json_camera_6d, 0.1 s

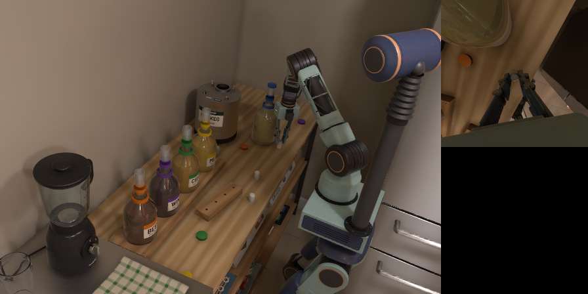R 277 -38 2108, -10 82 56, 97 -3 23, 21. Base. Camera 1219, 9 -82 -56
{"arm": {"position": [0.277, -0.038, 2.108], "rotation": [-0.209, -0.567, 0.796, 0.972, -0.035, 0.231], "gripper": 0.021}, "base": [0.000, 0.000, 0.000]}

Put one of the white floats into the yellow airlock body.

{"arm": {"position": [0.247, -0.062, 2.073], "rotation": [-0.287, -0.559, 0.778, 0.953, -0.081, 0.293], "gripper": 0.019}, "base": [0.000, 0.000, 0.000]}
